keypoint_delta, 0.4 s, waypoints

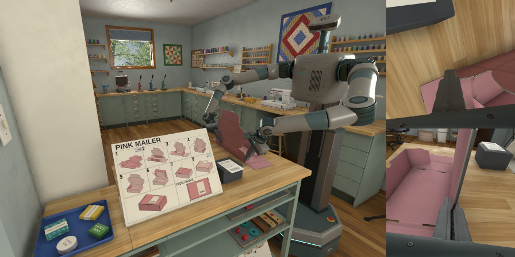R 196 495 1265, 34 42 -84, -93 0 -37, 2. L 294 491 985, -18 86 48, -31 -51 80, 0. Base. Camera 544, 0 30 95, 100 1 0

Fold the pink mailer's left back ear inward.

R500502500495499499504499502 L496512524488480521487484524 B500500500
